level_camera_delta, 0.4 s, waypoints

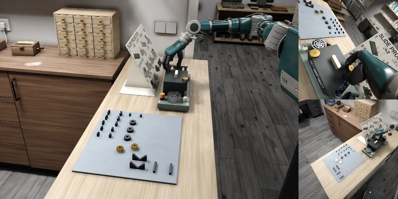R 131 556 1324, -2 100 -1, -92 -2 -39, 35, tips 16 24 124, 24 71 125, 8 76 126, -10 40 66, -21 39 59. Base. Camera 695, 1 49 87, 100 -2 0

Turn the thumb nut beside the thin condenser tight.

R463502528500500499497t500500501i500499500m498492498r500500500l501500499 B500500498
